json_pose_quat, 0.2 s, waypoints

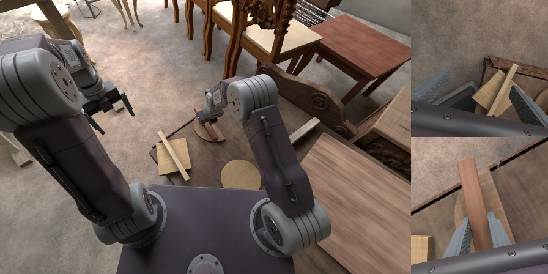R 531 32 439, 30 16 -94, 49 -87 0, 29. L 374 351 639, 0 0 -100, 71 -70 0, 110. Camera 9 5 1165, 51 3 -86, 5 -100 0
{"right": {"position": [0.531, 0.032, 0.439], "rotation": [0.043, -0.953, -0.248, -0.168], "gripper": 0.029}, "left": {"position": [0.374, 0.351, 0.639], "rotation": [0.000, -0.923, -0.384, 0.000], "gripper": 0.110}}

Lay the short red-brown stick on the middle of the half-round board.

{"right": {"position": [0.530, 0.031, 0.432], "gripper": 0.000}}
